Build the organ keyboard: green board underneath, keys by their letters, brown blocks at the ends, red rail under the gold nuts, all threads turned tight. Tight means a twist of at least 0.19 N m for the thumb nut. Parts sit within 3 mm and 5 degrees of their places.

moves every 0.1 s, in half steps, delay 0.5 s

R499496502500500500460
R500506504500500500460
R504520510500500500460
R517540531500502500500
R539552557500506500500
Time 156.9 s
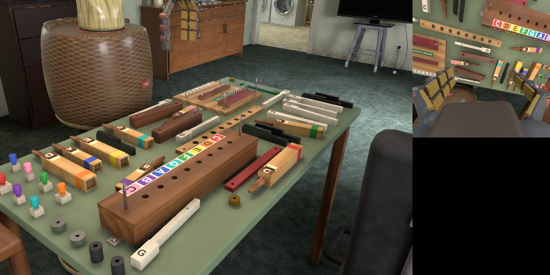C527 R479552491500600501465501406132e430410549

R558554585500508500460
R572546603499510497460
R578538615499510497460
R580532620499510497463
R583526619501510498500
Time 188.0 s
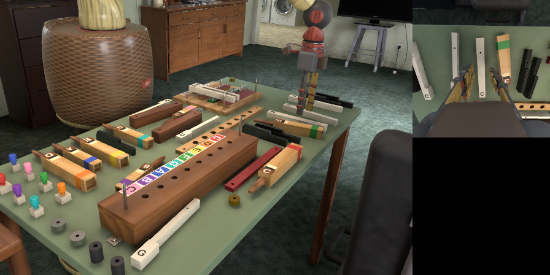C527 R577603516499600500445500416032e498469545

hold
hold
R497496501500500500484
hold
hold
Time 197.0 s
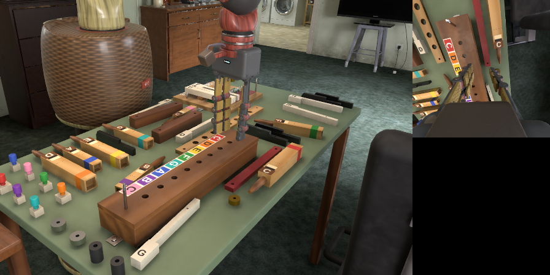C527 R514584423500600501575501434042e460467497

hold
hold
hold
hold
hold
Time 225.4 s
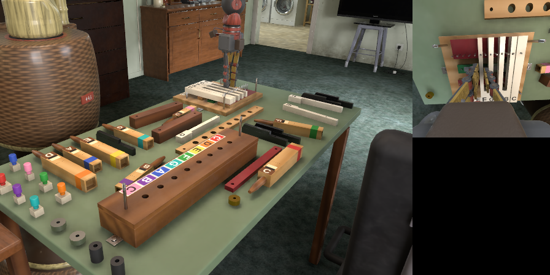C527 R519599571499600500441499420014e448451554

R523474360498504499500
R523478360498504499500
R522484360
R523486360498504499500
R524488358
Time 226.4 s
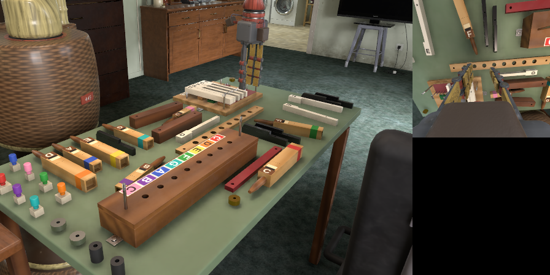C527 R531582511499600501436500423045e449447523

R516528394498502499500
R509552430498502499500
R504556469
R501542492
R498520504
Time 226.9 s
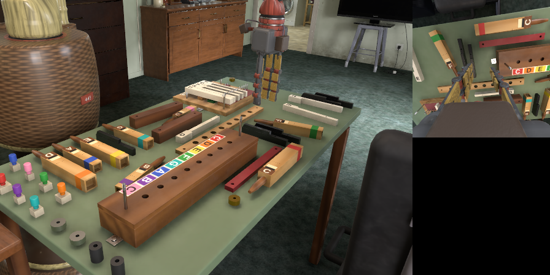C527 R539581473499600501433500425045e453461502

hold
hold
hold
hold
hold
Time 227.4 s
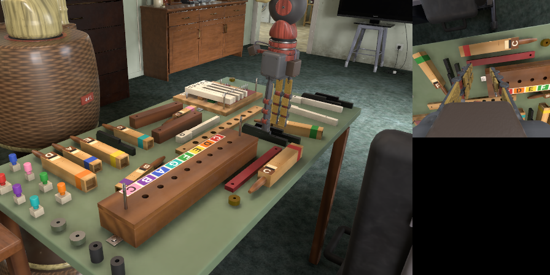C527 R542592460499600501433500426045e456472496

hold
hold
R497496503
hold
hold
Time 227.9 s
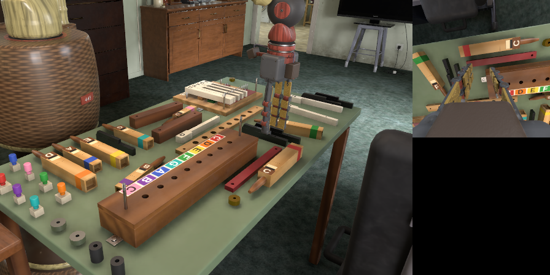C527 R542593460499600500433500426045e456472496

R496496498
hold
B501502500
B503510500
B506521500
B509532499
R502498510498500499500 B512542499
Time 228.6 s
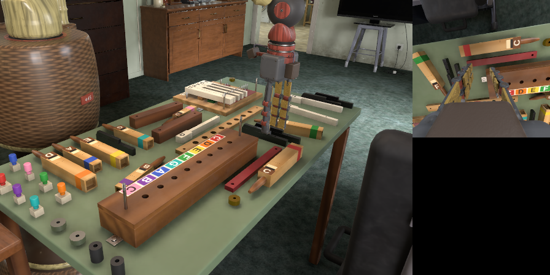C527 R542593460499600500433500426045e456471496

B514551499
B516559500
B518564500
B519568499
B519570499
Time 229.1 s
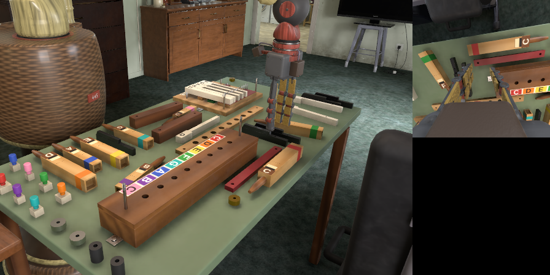C527 R548593469500600500433500426045e463472506

B519569499
B519566500
B518562500
B516556500
B513548499
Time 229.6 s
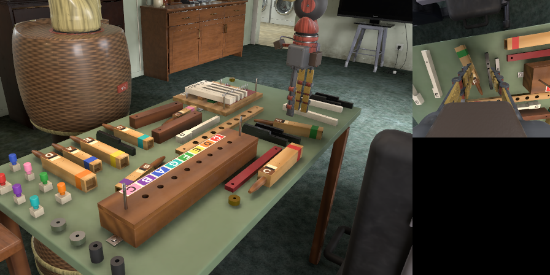C527 R566593493500600500432500426045e478471527

B510539499
B508528499
B505517500
hold
hold
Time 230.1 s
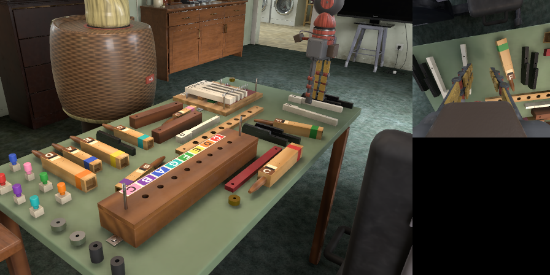C527 R587593521500600500432500427045e501471557

hold
hold
hold
hold
hold
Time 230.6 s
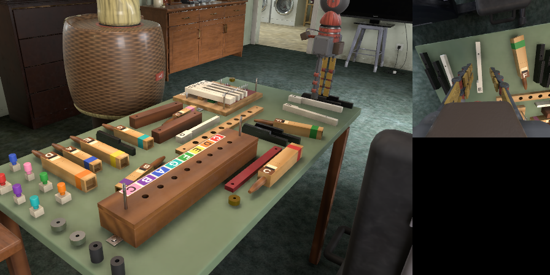C527 R591593527500600500432500427045e506471564

hold
R495504507500500500477
R495512513
R496524516500498500500
R497530512
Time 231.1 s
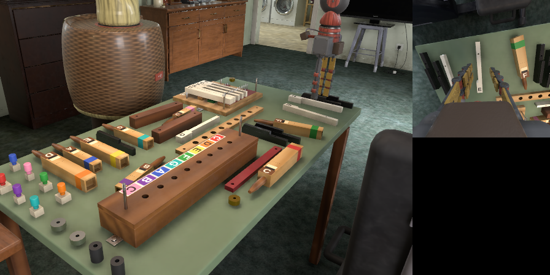C527 R591593528500600500432500427045e506471564

R497536507
R498536504
R497538501
R497540503
R497534501
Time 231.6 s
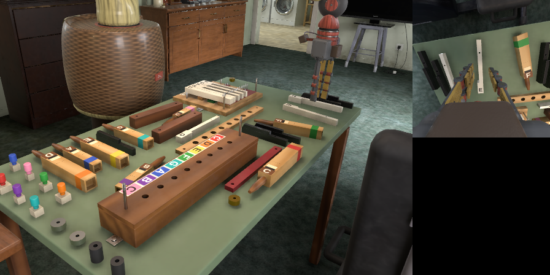C527 R591597530500600500433500426035e506472565

R497526501
R496512498
hold
hold
R497496501500500500486
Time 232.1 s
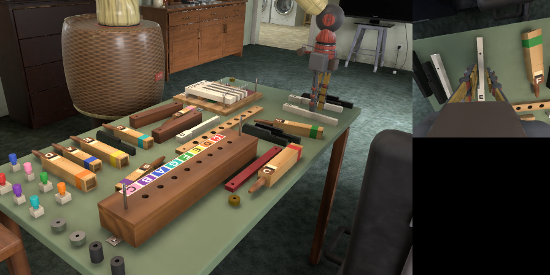C527 R591608531500600500433500426022e509480565

hold
hold
hold
hold
hold
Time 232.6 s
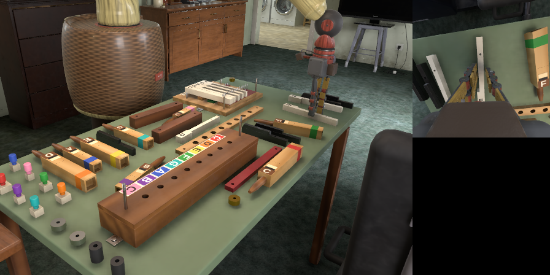C527 R591610530500600500433500426022e509481564

hold
hold
hold
hold
R497482501
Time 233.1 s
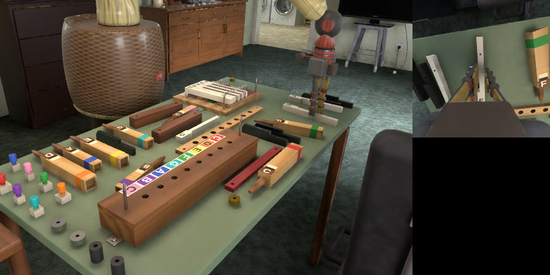C527 R591610531500600500433500426014e509481564

R496464500
R492432503
R478414510
R450418531501498498500
R415442553501496498500
R393464570498496499500
R387474574498496499500
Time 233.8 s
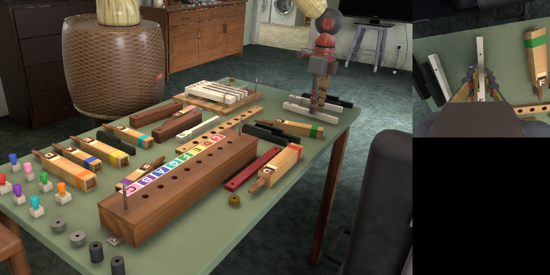C527 R591606531500600500433500426014e508476565

R385484573500496500500
R385490573500496500500
R385494573499496502500
R385496573499494502500
R383500573500494500500
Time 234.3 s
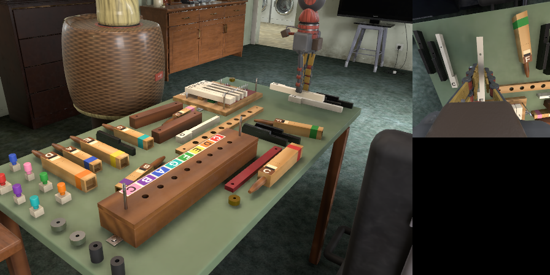C527 R576592540502600499434501425013e498455571

R385504573498496499500
R392508568498496499500
R406512560
R433516541
R460516524
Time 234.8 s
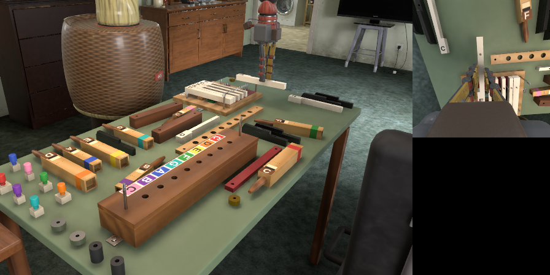C527 R547590558503600497437500422013e482437581

R483510510502498501500
hold
hold
hold
hold
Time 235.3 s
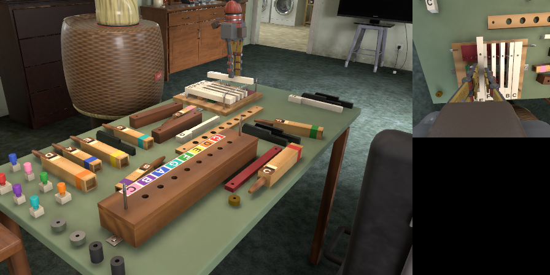C527 R522592574505600495439499421013e472430589

R501500498
R501504498
R500508500
R498510499
R496514498502498501500
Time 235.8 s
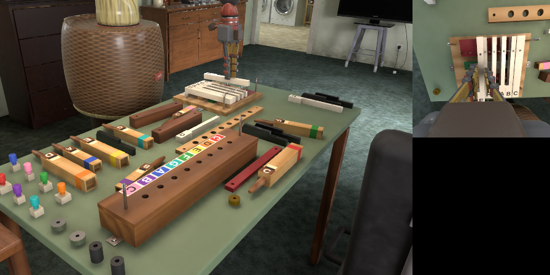C527 R520594575504600496440500420013e472430589

R497516497503498503500
R497516497504500506500
R499512497504500506500
R499510497505500504500
R498504499
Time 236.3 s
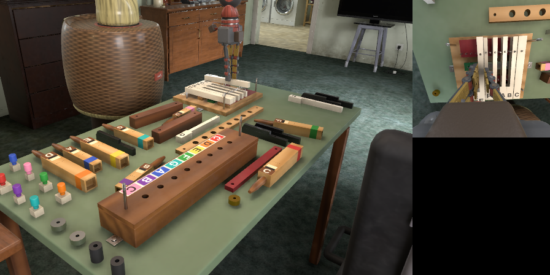C527 R521596575504600496440500420013e474433589

hold
R498496499500500500500
hold
hold
R498498499500500500510
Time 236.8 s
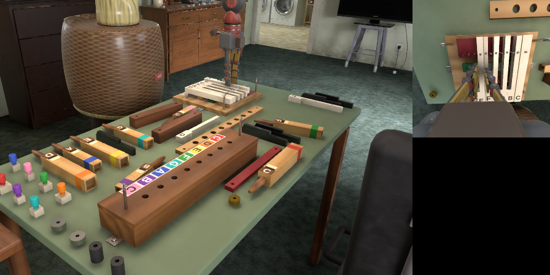C527 R521600575500600499441500420013e478436587

R498498499500500500505
hold
hold
hold
hold
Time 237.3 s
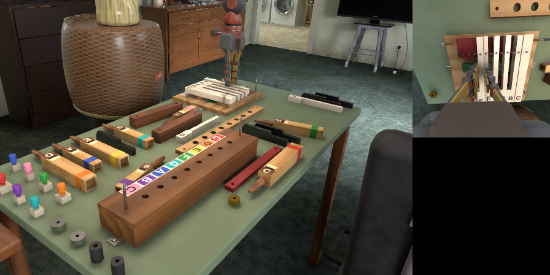C527 R521601575500600500441500420013e478436586

hold
hold
hold
hold
hold
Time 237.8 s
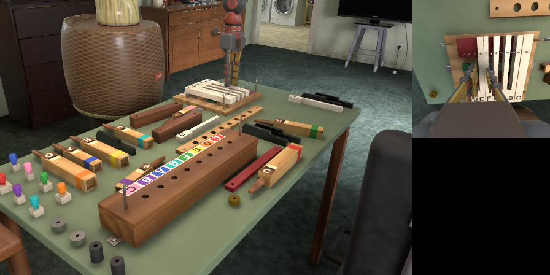C527 R521601575500600500441500420019e478436586

hold
R499498497
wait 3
R497484497
R495468491500496500500
R487452464500478500500
R474450433500458500524
R462458400500438500500
R455470379500426500500
R453480368499420502500
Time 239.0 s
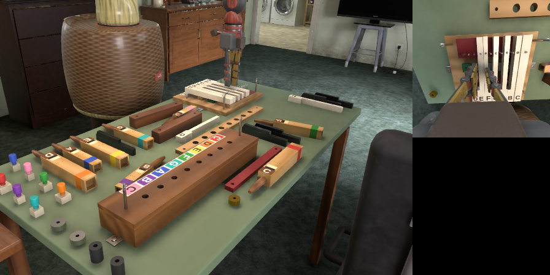C527 R521599574500600500441500420019e478436586

R453488363497416501500
R453496363497416501500
R450502364497416501500
R452508365497416501500
R452516370497418501500
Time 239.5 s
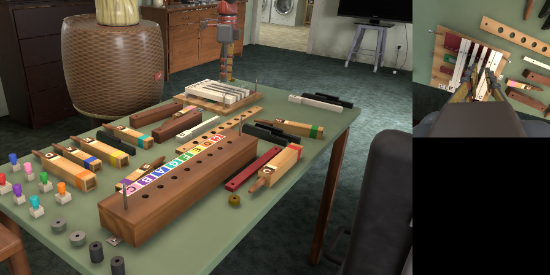C527 R514590553500600501483501402020e468429578

R458526387497428501500
R467534408496442500500
R479534441496462500500
R489530469496478500500
R495516491
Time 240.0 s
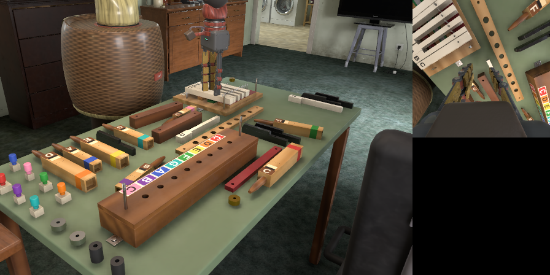C527 R502591516500600502559501419043e461434556

R498506499497498501500
hold
hold
hold
hold
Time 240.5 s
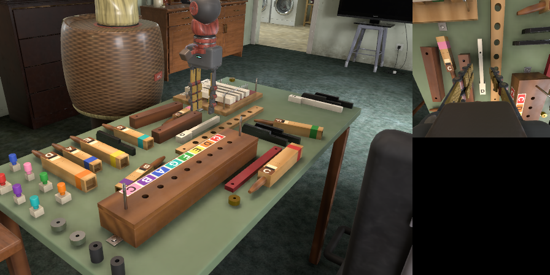C527 R497599501500600501581500441043e460441546

R500496504
R501496507
hold
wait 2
R496500498500500500478
R494504498
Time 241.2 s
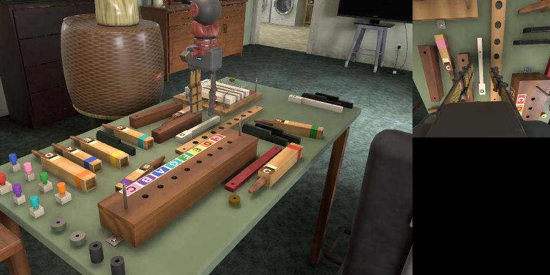C527 R497599501500600500581500441043e461441546

R493510497
R494512498
R496514500
R497516501
R498522504
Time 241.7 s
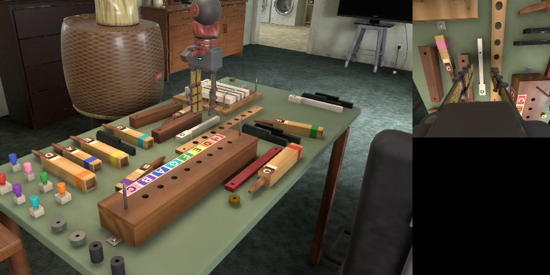C527 R497599501500600500581500441043e461442545

R499528502
R499530502
R499524502
R499512502
hold
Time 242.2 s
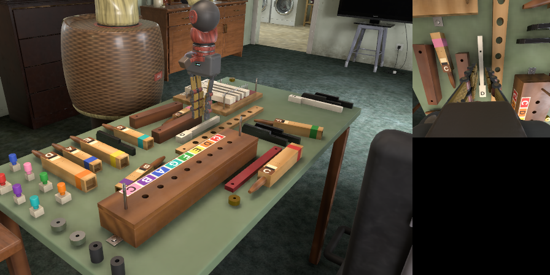C527 R497604500500600500580500441021e462445543

hold
R499494502500502500486
R499496502
hold
hold
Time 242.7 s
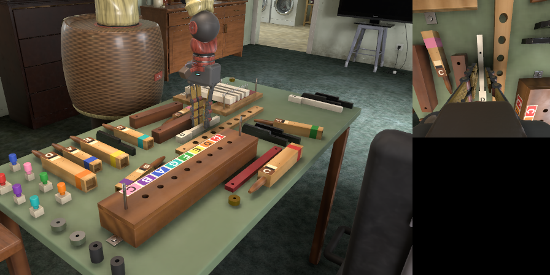C527 R497610500500600500580500441021e463449541

hold
hold
hold
hold
R499482502
